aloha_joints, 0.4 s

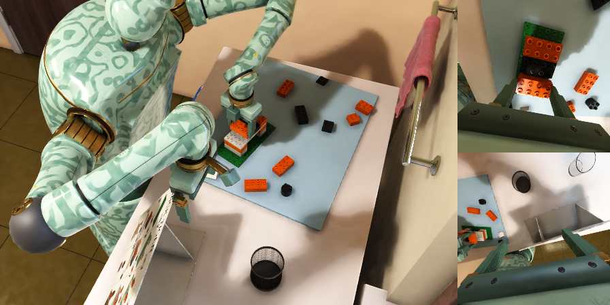R joints 159 55 -107 111 -101 129 -171, 442 -266 1052, 0 0 -100, 0 -100 0, 110. L joints 121 34 -112 136 111 -86 19, 381 122 779, 0 0 -100, 96 -28 0, 63. Torso joints 155. Base. Camera 701 -678 1868, -24 53 -82, 92 38 -2
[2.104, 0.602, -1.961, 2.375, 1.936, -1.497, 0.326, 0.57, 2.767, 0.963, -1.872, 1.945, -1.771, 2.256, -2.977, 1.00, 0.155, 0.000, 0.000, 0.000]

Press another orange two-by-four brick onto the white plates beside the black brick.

[2.078, 0.599, -1.979, 2.367, 1.901, -1.498, 0.321, 0.48, 2.767, 0.964, -1.873, 1.946, -1.771, 2.256, -2.977, 1.00, 0.155, 0.000, 0.000, 0.000]
